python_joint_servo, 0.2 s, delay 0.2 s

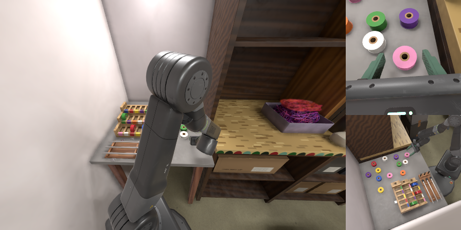R joints 83 32 103 80 35 -113, 229 -459 53, 62 -44 -65, -58 -81 0, 73. Torso joints 469. Base. Camera -99 -50 618, 66 -45 -60, -56 -83 0
arm.servo_j([1.453, 0.562, 1.793, 1.391, 0.610, -1.972])
arm.gripper.move(0.073)
torso.move(0.469)
base.move(0.000, 0.000, 0.000)

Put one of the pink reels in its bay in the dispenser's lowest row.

arm.servo_j([1.512, 0.686, 1.810, 1.668, 0.692, -2.317])
